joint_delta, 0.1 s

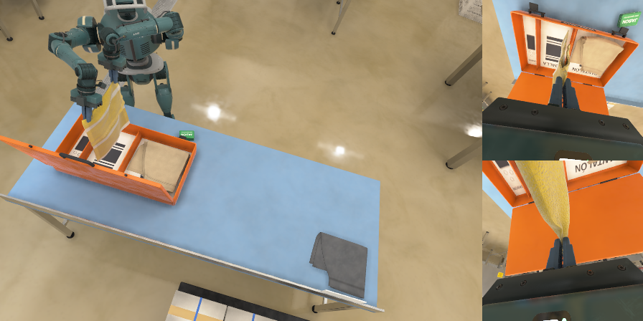R joints 123 14 -110 47 -83 89 -124, 652 -196 484, 42 -22 -88, 47 88 0, 4. L joints 137 1 -104 71 130 -82 38, 443 -83 487, 23 -14 -96, 48 88 -1, 4. Torso joints 448. Base. Camera 1516 138 1599, -45 22 -87, 21 97 14

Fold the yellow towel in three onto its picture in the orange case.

R499500500499500498497498 L499499499499499501501497 B500500500
